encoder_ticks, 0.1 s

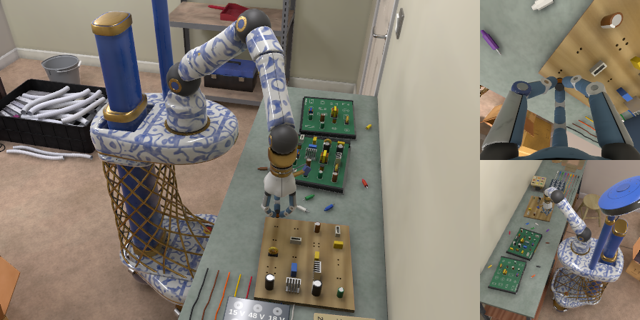R joints 14 44 -36 99 33 48 11, 430 -310 74, 0 0 -100, 24 -97 0, 10, tips 0 -14 146, 11 6 146, -11 6 146. Torso joints 537. Base. Camera 517 -1204 940, -17 78 -61, 98 22 0
2206,2549,1638,3176,2428,2595,2170,10,0,-14,146,11,6,146,-11,6,146,537,0,0,2048

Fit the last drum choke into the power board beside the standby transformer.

2199,2535,1628,3172,2415,2614,2180,0,0,-7,143,2,1,141,-2,1,141,537,0,0,2048
